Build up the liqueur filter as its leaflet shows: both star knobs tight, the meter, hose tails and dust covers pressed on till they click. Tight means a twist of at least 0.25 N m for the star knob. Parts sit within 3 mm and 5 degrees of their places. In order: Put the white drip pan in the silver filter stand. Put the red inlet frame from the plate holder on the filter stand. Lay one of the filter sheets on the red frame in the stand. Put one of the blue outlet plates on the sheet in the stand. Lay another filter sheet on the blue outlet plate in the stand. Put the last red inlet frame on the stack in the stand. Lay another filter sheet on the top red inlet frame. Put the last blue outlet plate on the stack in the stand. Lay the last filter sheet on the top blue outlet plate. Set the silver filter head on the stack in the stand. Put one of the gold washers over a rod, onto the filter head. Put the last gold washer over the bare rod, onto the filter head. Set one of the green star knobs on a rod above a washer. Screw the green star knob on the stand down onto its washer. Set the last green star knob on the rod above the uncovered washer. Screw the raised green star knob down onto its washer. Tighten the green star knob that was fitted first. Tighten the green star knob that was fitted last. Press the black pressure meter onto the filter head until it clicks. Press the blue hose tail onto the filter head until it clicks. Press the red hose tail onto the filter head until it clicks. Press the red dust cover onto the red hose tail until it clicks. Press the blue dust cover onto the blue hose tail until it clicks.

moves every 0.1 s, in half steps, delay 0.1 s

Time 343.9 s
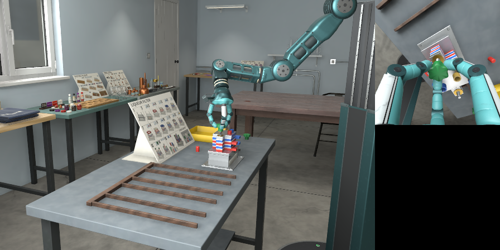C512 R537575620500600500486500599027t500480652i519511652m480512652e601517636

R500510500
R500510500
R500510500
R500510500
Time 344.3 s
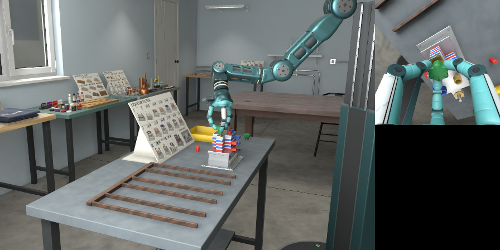C512 R537577620500600500486500599027t500480652i519511652m480512652e601517636

R500510500
R500500500
hold
hold
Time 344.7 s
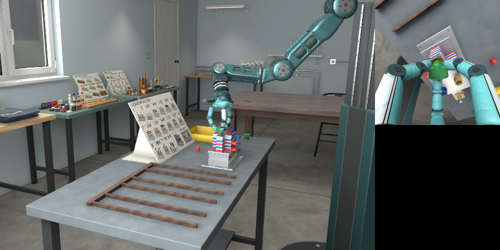C512 R537577620499600500486500599027t500480652i519511652m480511652e601517636

hold
hold
hold
R500500500500514500500
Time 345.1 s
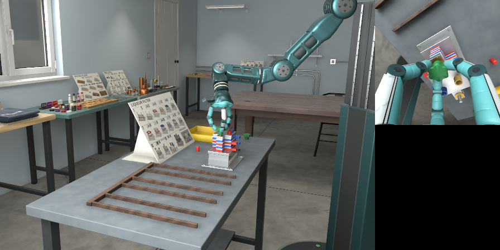C512 R537578620500600500486500599027t500480652i519511652m480511652e601517636

R499500502500532500500
R501500503500550500500
R502500501500564500500
R502500501500574500500
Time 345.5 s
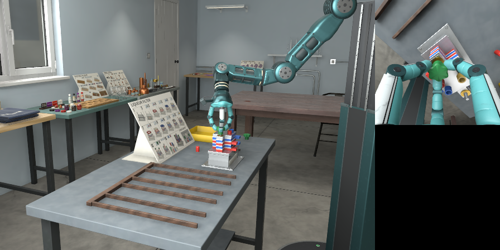C512 R537578620500600500513500599027t500480652i519511652m480511652e607521635

R502500501500580500500t500523488i469483479
R502500501500584500500
R502500501500584500500
R503500499500574500500
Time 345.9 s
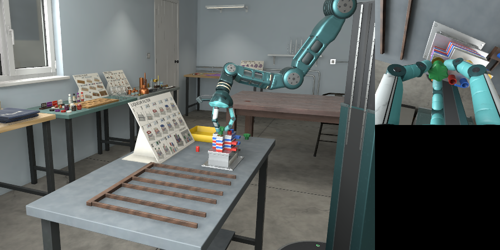C512 R537578620501600500566500575027t500480652i519511652m480511652e615527634

R503502499500562500500
R503500499502546501500
R503500499502530501500
R503500499500516500500
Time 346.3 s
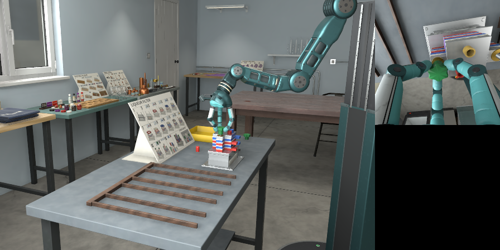C512 R537578620500600500590500543027t500480652i519511652m480511652e618529632

hold
hold
Rt500518492i476487486m524487486
Rt500506497i491495496m509495496
Rt500499500i501500500m499500500
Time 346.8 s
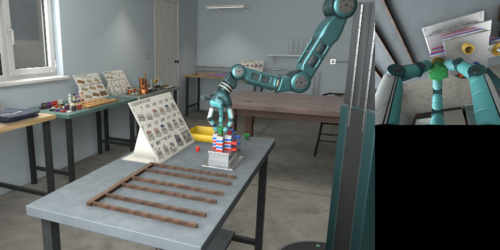C512 R537577620500600500592500539030t500478652i520512653m479512652e619529632

Rt500499500
Rt500499500i501501500m499501500
R501502498t500498500i501501500m498501500
Rt500495500i504502500m496502500
Rt500494500i504503500
Rm498501500
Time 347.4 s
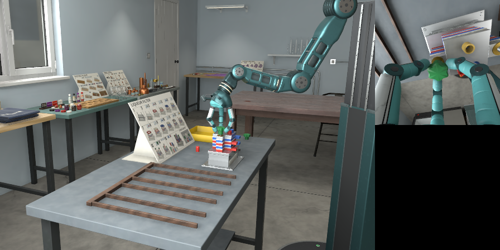C512 R537578620500600500592500539039t500473652i524514653m476514652e619529631

Rt500498500
Ri500500499
hold
R500496500
R500486500
R500476500i500500501
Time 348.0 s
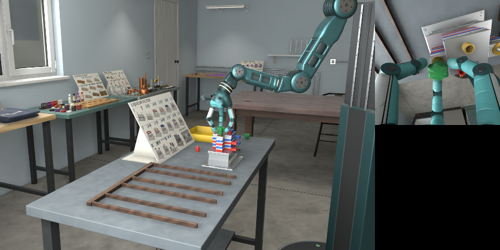C512 R537577620500600500592500539041t500471652i525514652m475514652e619529631

R500472500
R500474500
hold
R500496500
